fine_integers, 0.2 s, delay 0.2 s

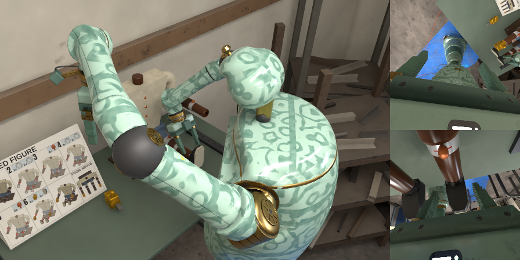R 268 -450 165, -44 29 -85, -56 -83 0, 72. L 403 83 656, 0 0 -100, 0 -100 0, 110. Base. Camera 67 846 1268, 11 -78 -61, -99 -16 2
26834,-44982,16471,-27511,8451,7889,7191,40289,8326,65584,-31415,-8,15,11000,0,0,0

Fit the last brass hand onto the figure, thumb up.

29059,-43307,19420,-28255,7527,6367,7191,40291,8337,65589,-31418,-8,9,11000,3,3,0
